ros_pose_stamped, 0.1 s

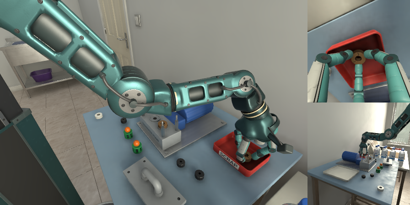R 573 160 24, 0 0 -100, -98 22 0, 28, tips 0 -23 152, 19 11 152, -19 11 152. Base. Camera 363 -206 435, -16 84 -52, 99 14 -6
pose: {position: {x: 0.5735, y: 0.1601, z: 0.0236}, orientation: {x: -0.626, y: 0.780, z: -0.002, w: 0.001}}
gripper: {position: 0.0283}
thumb: {thumb_x: 0.0000, thumb_y: -0.0233, thumb_z: 0.1517}
index: {index_x: 0.0189, index_y: 0.0109, index_z: 0.1521}
middle: {middle_x: -0.0193, middle_y: 0.0111, middle_z: 0.1521}
base: {forward: 0.0000, left: 0.0000, turn_left: 0.000}

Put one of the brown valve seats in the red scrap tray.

pose: {position: {x: 0.5735, y: 0.1600, z: 0.0237}, orientation: {x: -0.626, y: 0.780, z: -0.002, w: 0.001}}
gripper: {position: 0.0284}
thumb: {thumb_x: 0.0000, thumb_y: -0.0243, thumb_z: 0.1517}
index: {index_x: 0.0199, index_y: 0.0109, index_z: 0.1521}
middle: {middle_x: -0.0203, middle_y: 0.0111, middle_z: 0.1521}
